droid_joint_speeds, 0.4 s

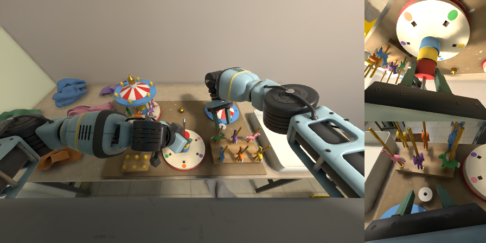R joints 108 6 -113 35 -69 111 4, 536 -197 67, -60 -24 -76, -39 92 2, 55. L joints 94 31 -87 128 40 -70 56, 428 -8 120, 45 -46 -77, 71 71 -1, 43. Torso joints 431. Base. Head 0 51. Camera 177 0 534, 62 0 -78, 0 -100 0

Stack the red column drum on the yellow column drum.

[0.00, 0.00, 0.00, -0.01, 0.00, 0.00, 0.00, 0.50, -0.01, 0.00, -0.01, -0.01, -0.02, 0.01, 0.00, 0.47, 0.000, 0.000, 0.000, 0.000, 0.00, 0.00]
